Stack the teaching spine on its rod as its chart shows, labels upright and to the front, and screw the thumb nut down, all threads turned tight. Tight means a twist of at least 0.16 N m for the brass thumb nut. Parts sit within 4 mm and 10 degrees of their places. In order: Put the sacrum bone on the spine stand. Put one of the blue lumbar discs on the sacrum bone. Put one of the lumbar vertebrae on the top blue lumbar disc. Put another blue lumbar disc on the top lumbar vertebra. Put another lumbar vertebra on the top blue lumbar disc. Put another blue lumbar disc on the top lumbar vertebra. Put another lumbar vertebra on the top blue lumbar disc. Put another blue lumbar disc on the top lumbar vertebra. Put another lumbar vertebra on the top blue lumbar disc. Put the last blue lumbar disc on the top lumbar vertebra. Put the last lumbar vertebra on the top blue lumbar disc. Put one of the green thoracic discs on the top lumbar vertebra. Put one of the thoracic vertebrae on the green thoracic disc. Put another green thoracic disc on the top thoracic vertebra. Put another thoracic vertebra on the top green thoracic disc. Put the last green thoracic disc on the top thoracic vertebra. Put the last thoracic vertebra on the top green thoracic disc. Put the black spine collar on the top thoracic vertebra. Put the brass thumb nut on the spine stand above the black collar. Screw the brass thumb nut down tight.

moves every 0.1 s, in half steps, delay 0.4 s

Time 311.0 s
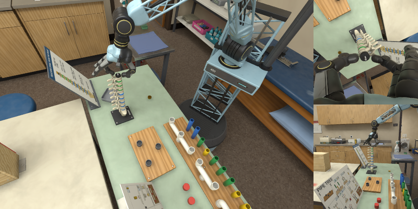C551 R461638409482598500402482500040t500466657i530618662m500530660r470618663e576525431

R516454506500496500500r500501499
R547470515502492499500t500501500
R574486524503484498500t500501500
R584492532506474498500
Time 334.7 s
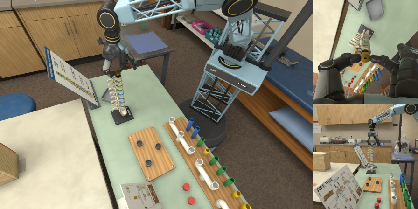C551 R461636410500600500562500579025t500474657i530596676m500522660r470595676e573540410

R502504499t500498500m500502500r500501500
Rt500495501i500507497m500505500r500508497
R500502500500500500500t500495501i500516491m500506500r500517491
Rt500495501i500517490m500504500r500520488
Rt500499500i500514491m500501500r500519488
Rt500501500i500513490r500514490
R500500500500498500500i500512491r500508493
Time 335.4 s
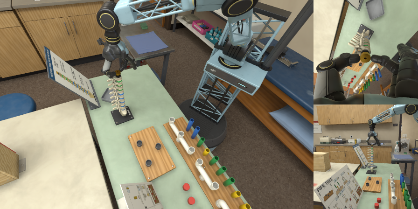C551 R461636409500600500561500579030t500471658i530599675m500525660r470599674e573540410

R500500500500468500500r500504497
R500500500500432500500i500505495r500505496
R500500500500412500500r500505496
R499500498500408500500i500502499r500502498
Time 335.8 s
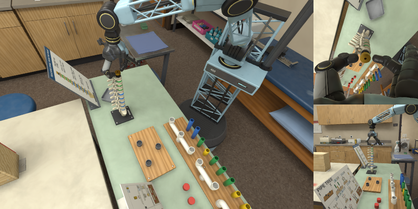C551 R461636409500600500561500579034t500470658i530619662m500528660r470621660e573540410

R499498498500410500500e494486528
R500498500500410500500
R499500498500408500500
R500500500500408500500
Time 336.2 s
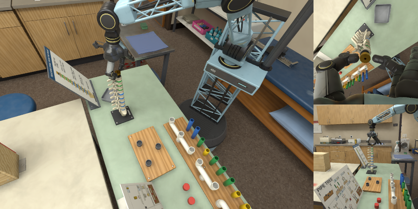C551 R461637409500600500514500599034t500470658i530623658m500528660r470625657e571537416

R500500500499410498500
R501498497499410498500
R501498497498412501500
R502500499498412501500
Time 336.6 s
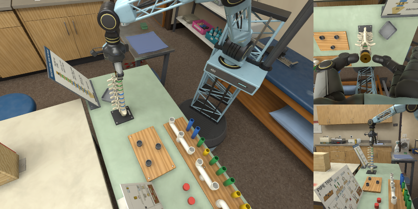C551 R461637409500600501440499580034t500470658i530625657m500528660r470625657e570534423

R501500502500412500500
R500500500500414500500
R502498499500414500500
R502498499500412500500
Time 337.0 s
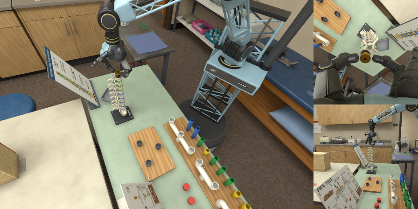C551 R461636409500600500405500532034t500470658i530625657m500528660r470625657e568531430

R500500500500412500500
R500502500500414500500e493498519
R502500499500414500500
R503498501500414500500
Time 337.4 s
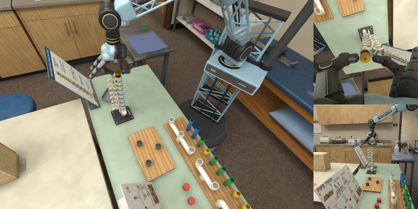C551 R461636409500600500409500458034t500470658i530625657m500528660r470625657e567530436

R501498502500412500500
R501500502500412500500
R500500500500414500500
R501500502500414500500
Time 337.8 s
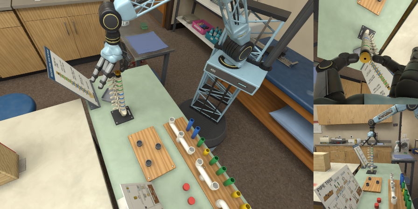C551 R461637408500600500447500415034t500470658i530625657m500528660r470625657e565529441

R501500502500412500500
R501500502500412500500
R501500502500414500500
R499500503500414500500
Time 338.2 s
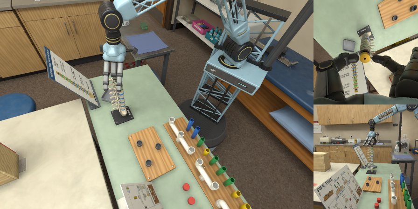C551 R461637409500600500520500402034t500470658i530625657m500528660r470625657e563529447

R500498500500414500500
R500498500500414500500
R498500501500422500500t500502500m500498500
R498500501500452500500t500505500m500495500
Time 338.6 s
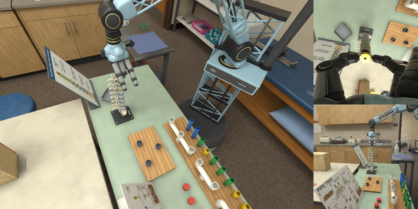C551 R461637409500600500577500436034t500470658i530625657m500528660r470625657e561529453

R500500500500482500500
Rt500504500m500495500
Rt500498500m500495500
Rt500499499m500499499
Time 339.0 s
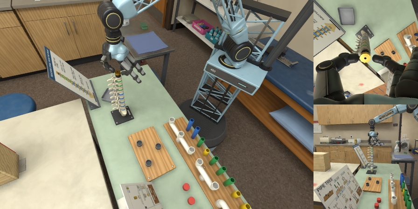C551 R461637409500600500598500482032t500471658i530625657m500527660r470625657e559530457

Rt500504497i500496504m500492496r500496504
R500500500500508500500t500510495i500493506m500485492r500493506
R500500500500540500500t500513494i500493506m500481490r500493506
R500500500500572500500t500511495i500492506r500492506
R502500499500586500500t500512495i500492506m500480490r500492506
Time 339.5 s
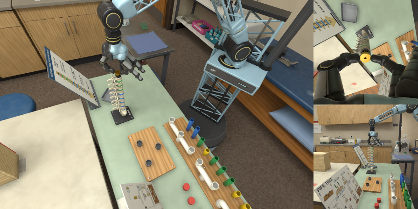C551 R461636409500600500599500486026t500473658i530624657m500522660r470624657e559530457

R501500497500588500500i500492506r500492506
R501500497500588500500i500492505r500492505
R499500498500588500500i500492505r500492505
R499500498500588500500i500492505r500492505
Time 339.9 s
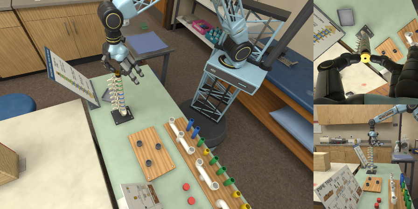C551 R461637409500600500587500451022t500475657i530616664m500521659r470616664e561529453

R499502498500588500500i500492505r500492505
R499502498500588500500i500493504r500493504
R499502498499586498500
R499502498498586501500
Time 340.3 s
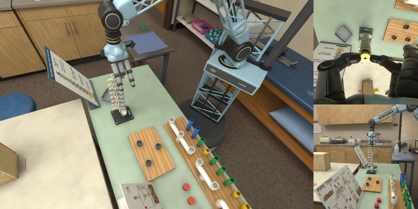C551 R461636409500600501529501404022t500475657i530606671m500521659r470606671e563529448

R499502498500588500500
R501502497500588500500i500498501r500498500e510504467
R499502498500588500500
R499502498500588500500
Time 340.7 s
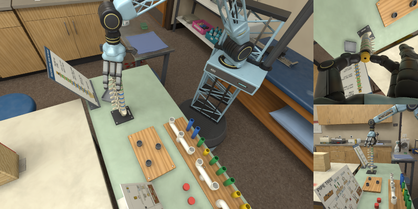C551 R461637409500600500464500407022t500475657i530599675m500521659r470599675e565529442

R500502500500586500500r500497501
R500502500500586500500
R499502498500588500500
R500502500500588500500
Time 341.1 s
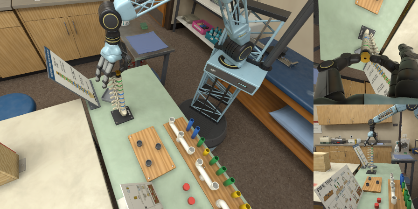C551 R461636409500600500413500450022t500475657i530598675m500521659r470597675e566530436

R500502500500588500500
R500502500500588500500
R500502500501588502500
R502504499501590502500
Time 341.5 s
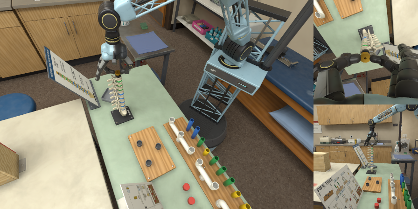C551 R461636409500600500401500515022t500475657i530598676m500521659r470595676e568532430

R502504499500592500500
R500502500500592500500e509514461
R500502500500590500500
R502504499500590500500
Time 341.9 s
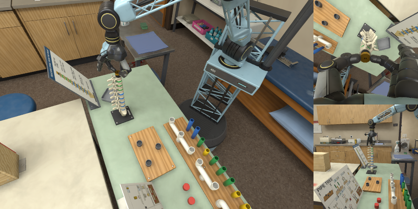C551 R461636409500600500432500574022t500475657i530598676m500521659r470594676e570533424

R502504499502590499500
R502504499502592499500
R503504501500592500500
R503504501500576500500
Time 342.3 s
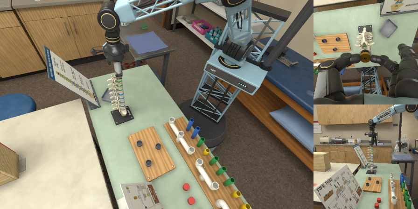C551 R461636409500600499496501600022t500475657i530598676m500521659r470594676e571536417

R502504499502540499500
hold
hold
Rt500510496i500499500m500483491
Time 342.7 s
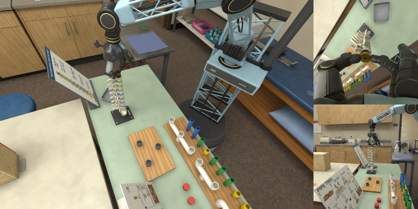C551 R461636409500600499557501582022t500475657i530598676m500521659r470594676e573539410

Rt500504499m500492497
Rt500499500i500501500m500499500
R500504500500500500500i500501500m500500501
Rt500499500m500500499
Rt500499500m500500499
Rt500498500m500501500
Rt500495500m500503500
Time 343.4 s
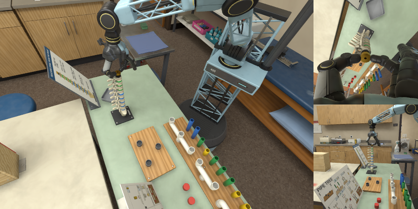C551 R461636409500600500562500579024t500474657i530598675m500522660r470594676e573540410

Rt500495500m500504500
R501500502t500497500
R501500502500496500500t500500501i500510494m500502500r500511494
R500498500500468500500i500518489r500520489
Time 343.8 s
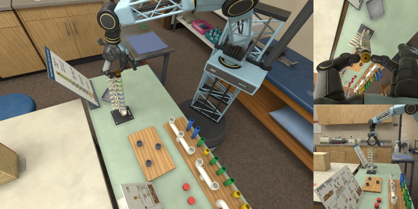C551 R461637409500600500562500579028t500472657i530598676m500524660r470594676e573540410

R500500500500432500500i500520487
R498500501500412500500i500514490r500515491
R500500500500408500500i500510492r500512491
R499498498500410500500i500507494r500510492
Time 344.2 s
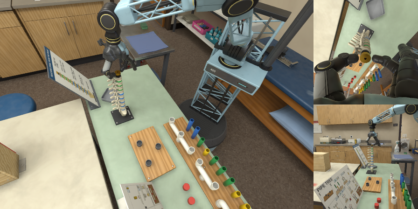C551 R461637409500600500553500584034t500470657i530606671m500527659r470603672e573539411

R500498500500410500500i500505495r500507494
R499498498500408500500i500503497
R499500498500408500500e494492525
R500500500500410500500r500501499
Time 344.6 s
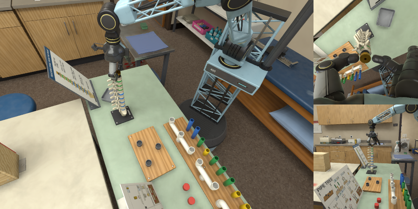C551 R461637409500600500488500599033t500470658i530622660m500527659r470621660e571536418

R501500497500410500500
R500498500500412500500
R500500500500412500500
R502500499500412500500
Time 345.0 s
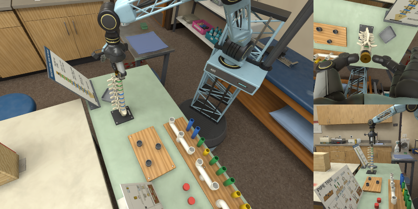C551 R461637409500600500427500568033t500470658i530624657m500527659r470624657e570533424

R502498499500414500500
R500498500500414500500
R500500500500412500500
R502500499499412498500
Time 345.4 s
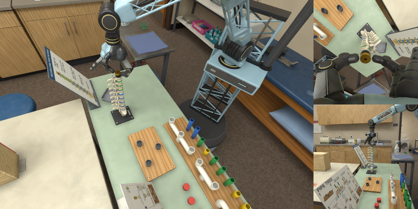C551 R461637409500600501401500515033t500470658i530624657m500527659r470624657e568531430

R502500499499414498500
R500500500500414500500
R501500502500414500500
R501498502500412500500
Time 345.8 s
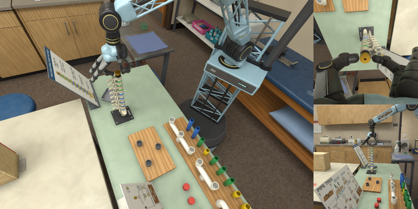C551 R461637408500600500418500443033t500470658i530624657m500527659r470624657e566530437

R501500502500412500500
R501500502500414500500
R501500502500414500500
R501498502500414500500
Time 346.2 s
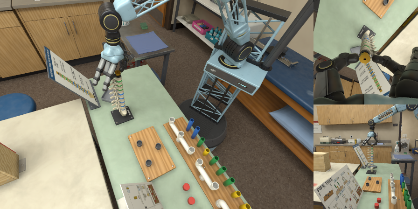C551 R461637409500600500471500404033t500470658i530624657m500527659r470624657e564529443

R500500500500412500500
R500500500500412500500
R501500502500414500500e494500520
R501498502500414500500
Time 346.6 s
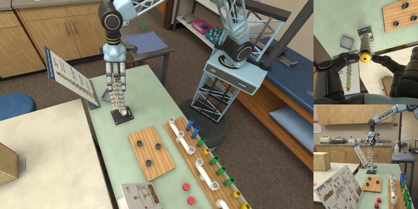C551 R461637409500600501536501407033t500470658i530624657m500527659r470624657e562529448

R500498500500414500500
R499500503500422500500t500502500m500499500
R499500503500452500500t500505500m500496500
R502500499498482501500
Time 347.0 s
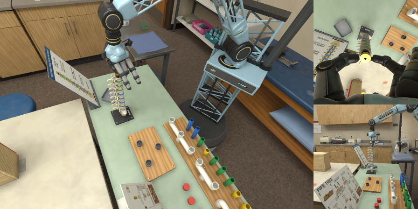C551 R462637409500600501586500449033t500470658i530625657m500527659r470624657e561529453

Rt500504500m500496500
R500500500500500500500t500498500m500496501
Rm500496501
Rt500502498i500499501m500496498r500499501
